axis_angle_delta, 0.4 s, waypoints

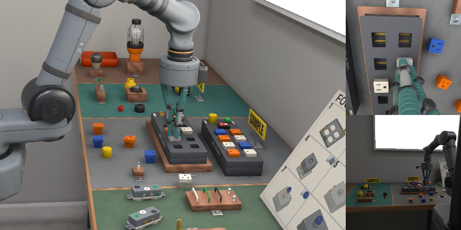R 533 106 891, 1 0 -100, -71 -70 -1, 7. Base. Camera 229 -1182 1425, 21 91 -34, 98 -20 7

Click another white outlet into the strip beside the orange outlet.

position: 0.0 0.0 -0.3; rotation: -0.26 0.97 0.00 1.0; gripper: 0.8
base: 0.0 0.0 0.0
